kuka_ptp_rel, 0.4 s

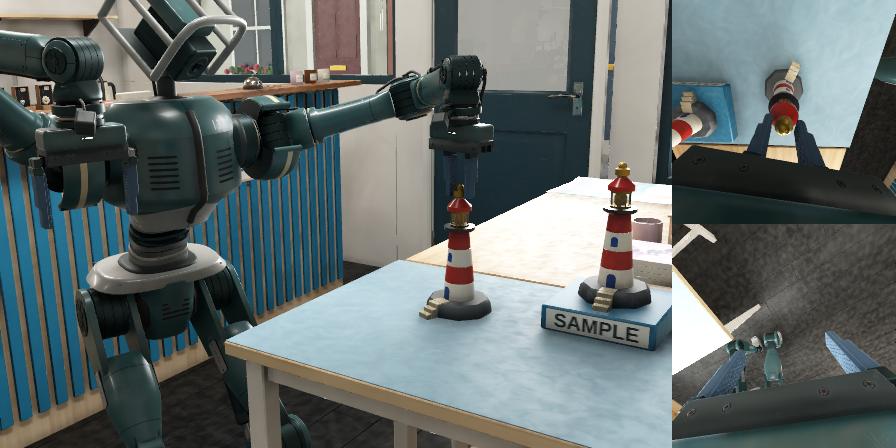R joints -20 136 30 103 -48 83 -149, 411 -298 275, 0 0 -100, 0 -100 0, 110. L joints 113 54 -100 82 103 -101 125, 500 343 229, 0 0 -100, -99 -11 0, 31. Torso joints 314. Base. Camera 1436 -620 497, -78 57 -24, 59 80 -3

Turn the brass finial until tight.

L: PTP_REL {A1 -0.01, A2 -0.02, A3 0.03, A4 0.01, A5 -0.01, A6 -0.04, A7 0.24}
L: GRIP(0.0)
